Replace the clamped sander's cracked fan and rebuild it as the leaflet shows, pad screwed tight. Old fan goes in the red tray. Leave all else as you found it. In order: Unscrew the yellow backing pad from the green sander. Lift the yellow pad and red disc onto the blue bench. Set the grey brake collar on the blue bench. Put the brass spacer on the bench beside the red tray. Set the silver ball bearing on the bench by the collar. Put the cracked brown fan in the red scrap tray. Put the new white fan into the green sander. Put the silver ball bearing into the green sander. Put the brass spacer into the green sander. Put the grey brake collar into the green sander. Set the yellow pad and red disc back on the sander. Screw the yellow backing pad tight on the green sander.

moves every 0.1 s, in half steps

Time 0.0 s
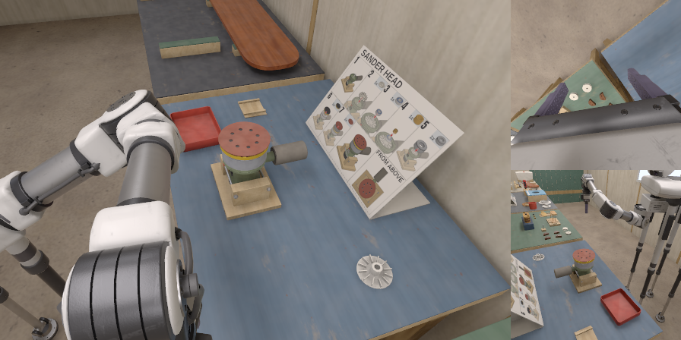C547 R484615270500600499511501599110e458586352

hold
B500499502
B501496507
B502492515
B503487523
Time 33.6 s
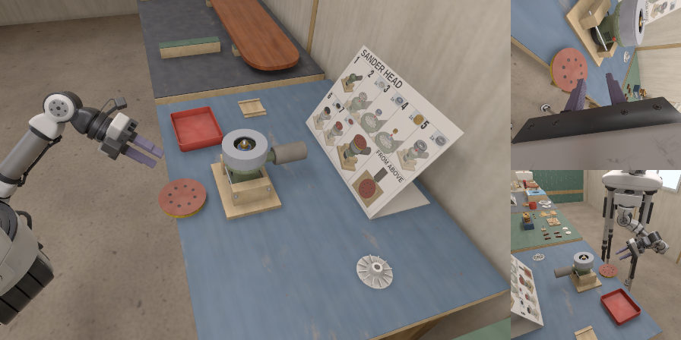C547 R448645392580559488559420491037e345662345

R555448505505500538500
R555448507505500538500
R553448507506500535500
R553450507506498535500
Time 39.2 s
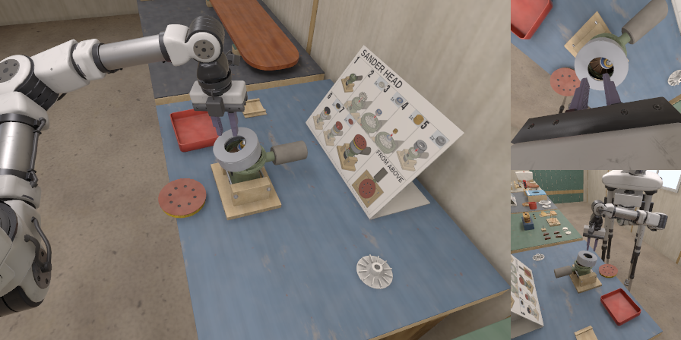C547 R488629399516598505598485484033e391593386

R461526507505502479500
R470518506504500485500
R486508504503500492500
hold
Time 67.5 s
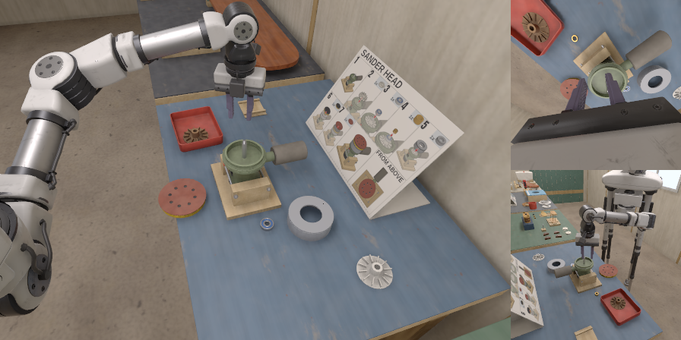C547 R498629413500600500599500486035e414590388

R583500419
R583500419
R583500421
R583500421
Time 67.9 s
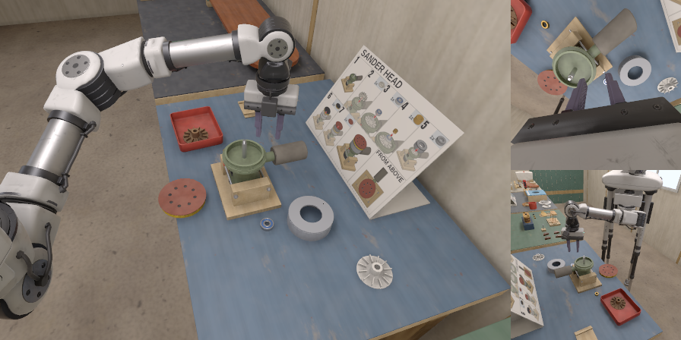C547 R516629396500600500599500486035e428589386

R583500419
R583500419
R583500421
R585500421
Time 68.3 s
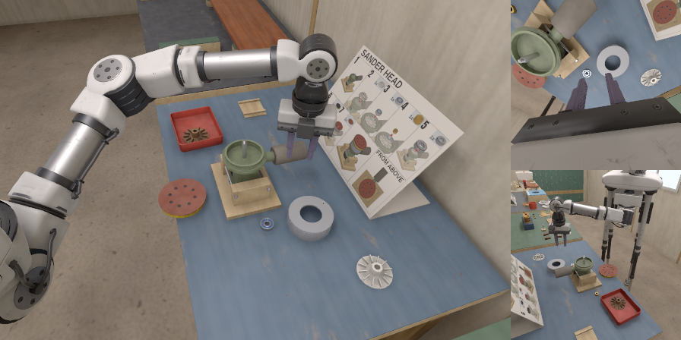C547 R533629379499600500599501486035e444588381

R585500419
R583500419
R583500421
R583500421
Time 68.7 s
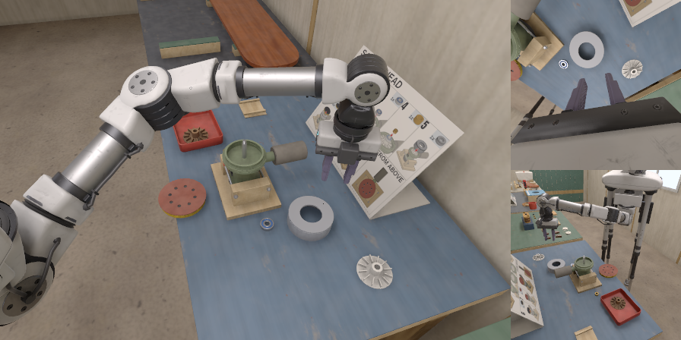C547 R550629362499600500599501486035e462588371

R585500419
R583500419
R581504421
R572524431
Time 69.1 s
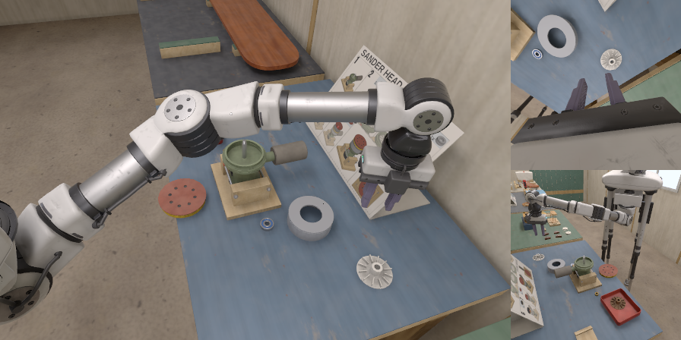C547 R567630345499600500599501486035e480590354

R561548442
R540580467
R518600484
R504608498
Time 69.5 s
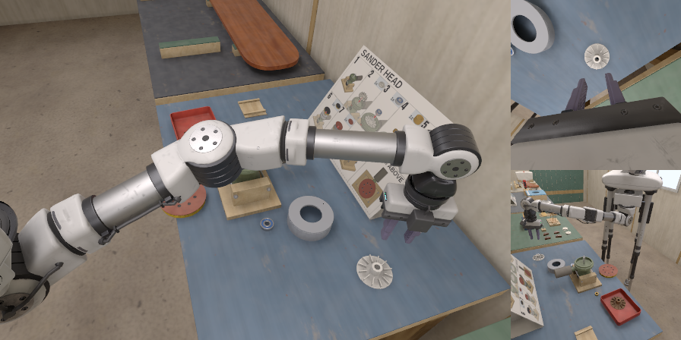C547 R576645336499600500599501486035e487598347

R500600500
R500580498
R500556500
R500528500
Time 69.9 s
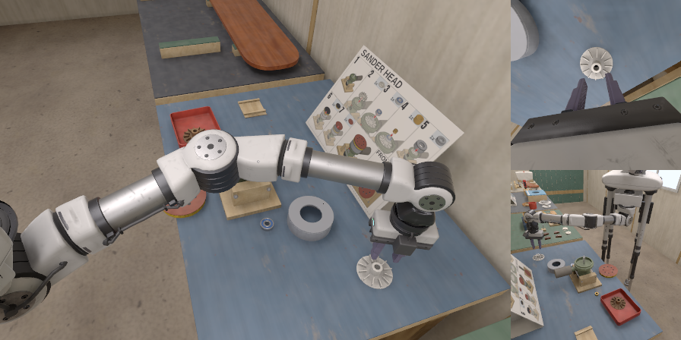C547 R576662336499600500599501486035e487605351

R500510500
hold
hold
hold
R502514502
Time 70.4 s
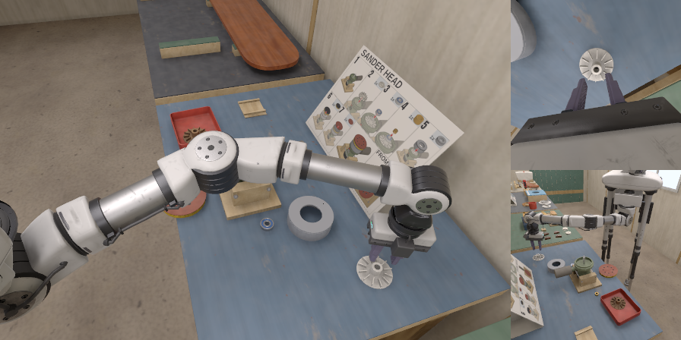C547 R576663336499600500599500486035e487606351

R502532504500500498500
R502548504
R500550504
R500542502
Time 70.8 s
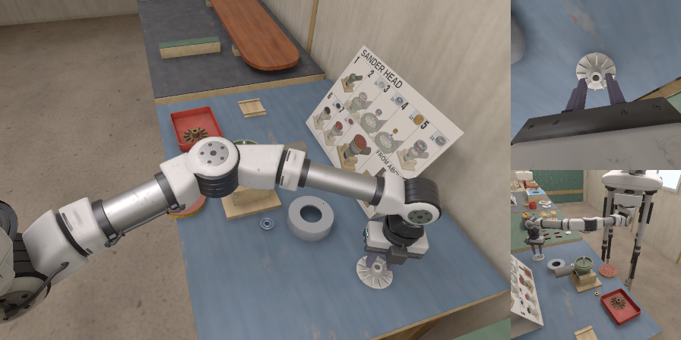C547 R577672337500600500599500486035e487610352

R500532500
R500518500
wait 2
R500500500500500500465
hold
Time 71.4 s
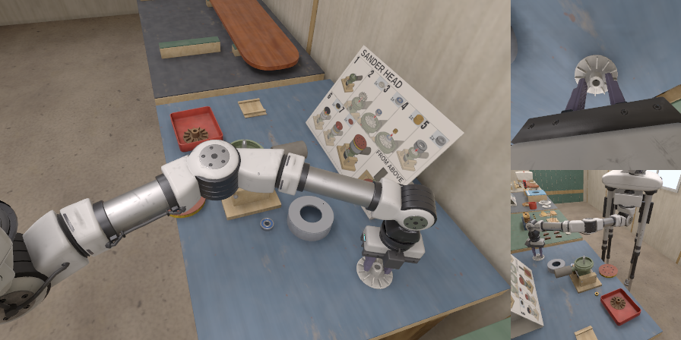C547 R577676337500600500599500486035e487612352

hold
hold
hold
hold
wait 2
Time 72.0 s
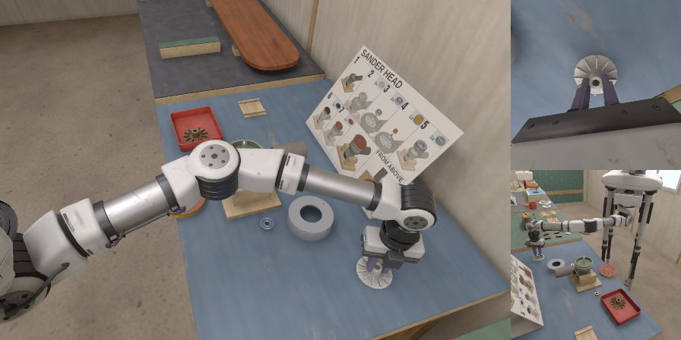C547 R577676337500600500599500486022e487612352

R500480500
R500454500
R500424500
R500408500
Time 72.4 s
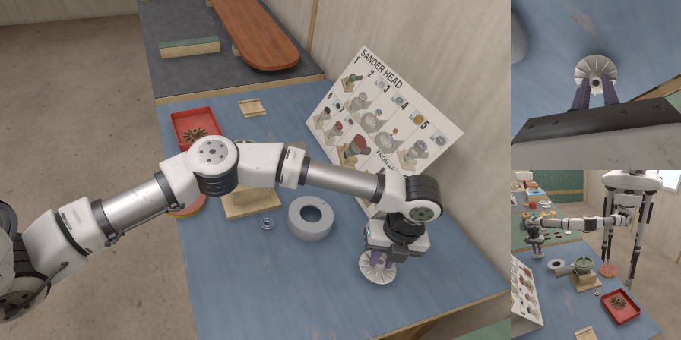C547 R577667337500600500599500486022e487608352

R500396500
R500390500
R498386502
R491388507
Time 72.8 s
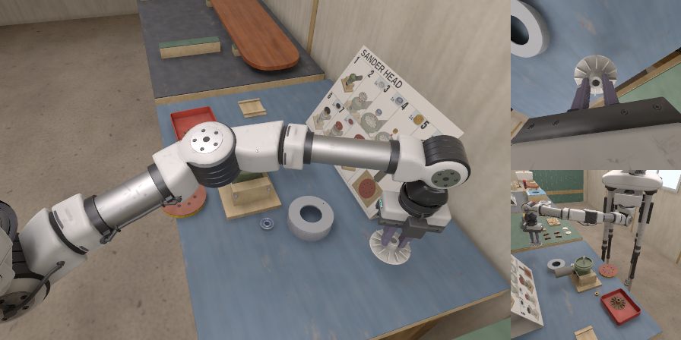C547 R576645337500600500599500486022e487598348

R474398519
R456416536
R434444555
R420470566e426484582
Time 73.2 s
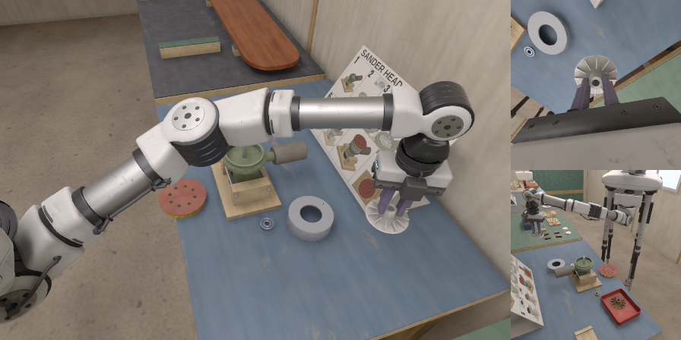C547 R568627344501600500599499486022e480588353

R412490569e418490585
R412498569e413492577
R410500572e412490567
R410502572500500502500e411496560
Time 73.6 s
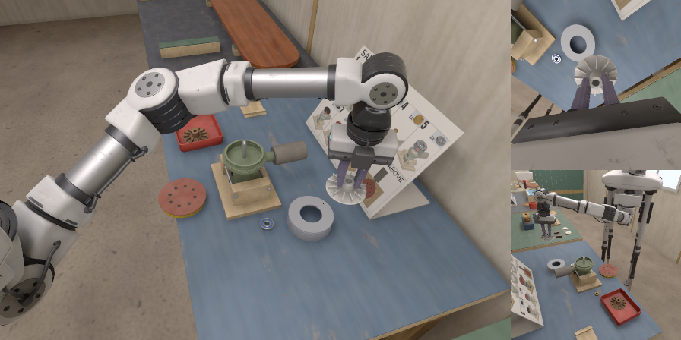C547 R550625359501600500599499486022e462586370

R410504572e412500553
R412502571
R412502571
R412502571
